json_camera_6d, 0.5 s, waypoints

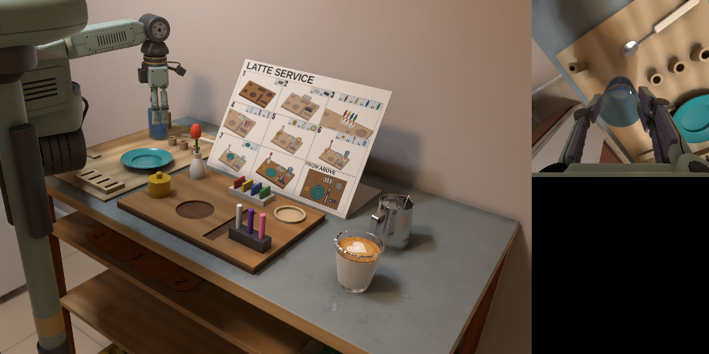R -315 -181 1427, -5 90 43, 41 41 -82, 56. Base. Camera 546, 6 -90 -43
{"arm": {"position": [-0.315, -0.181, 1.427], "rotation": [0.912, -0.131, 0.388, 0.406, 0.413, -0.815], "gripper": 0.056}, "base": [0.000, 0.000, 0.000]}

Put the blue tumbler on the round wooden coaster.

{"arm": {"position": [-0.288, -0.201, 1.386], "rotation": [0.913, -0.132, 0.387, 0.405, 0.412, -0.816], "gripper": 0.052}, "base": [0.000, 0.000, 0.000]}
